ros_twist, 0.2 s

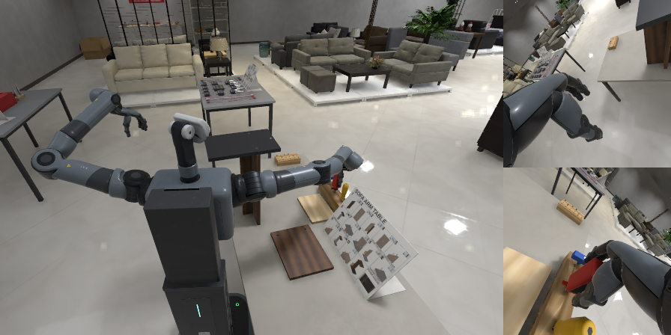R 512 -730 902, 4 -1 -100, 100 4 4, 72, tips 17 2 124, 28 91 125, 6 91 125, -17 91 121. L 492 337 1252, -1 1 -100, -82 57 1, 73, tips 17 -2 124, 28 -91 125, 6 -91 125, -17 -91 121. Base. Camera -686 -196 1799, 83 -2 -56, -4 -100 -1

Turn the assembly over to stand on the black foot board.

right_twist: {linear: {x: -0.001, y: 0.000, z: 0.124}, angular: {x: 0.00, y: 0.00, z: 0.00}}
right_gripper: {position: 0.072}
right_thumb: {thumb_x: 0.000, thumb_y: 0.000, thumb_z: 0.000}
right_index: {index_x: 0.000, index_y: 0.000, index_z: 0.000}
right_middle: {middle_x: 0.000, middle_y: 0.000, middle_z: 0.000}
right_ring: {ring_x: 0.000, ring_y: 0.000, ring_z: 0.000}
left_twist: {linear: {x: 0.000, y: 0.000, z: 0.000}, angular: {x: 0.00, y: 0.00, z: 0.00}}
left_gripper: {position: 0.072}
left_thumb: {thumb_x: 0.000, thumb_y: 0.000, thumb_z: 0.000}
left_index: {index_x: 0.000, index_y: 0.000, index_z: 0.000}
left_middle: {middle_x: 0.000, middle_y: 0.000, middle_z: 0.000}
left_ring: {ring_x: 0.000, ring_y: 0.000, ring_z: 0.000}
cmd_vel: {linear: {x: 0.000, y: 0.000}, angular: {z: 0.00}}
